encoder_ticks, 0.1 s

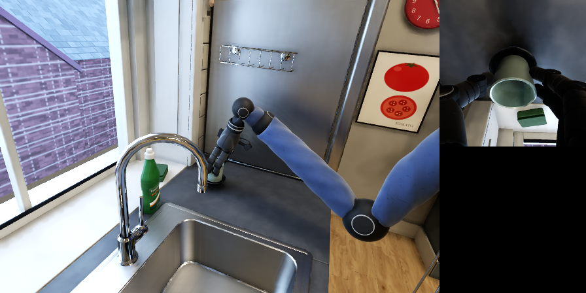R joints 22 -9 20 102 -41 -107 -66, 823 -287 81, 28 -2 -96, 6 100 -1, 57, tips 0 -41 177, 15 35 178, -15 43 178. Torso joints 927. Camera 506 546 570, 32 -85 -41, -92 -39 8
2296,1951,2272,3203,1576,830,1300,57,0,-41,177,15,35,178,-15,43,178,927

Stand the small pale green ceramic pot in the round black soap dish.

2286,1959,2265,3196,1575,849,1308,42,0,-27,174,15,31,177,-15,26,175,927
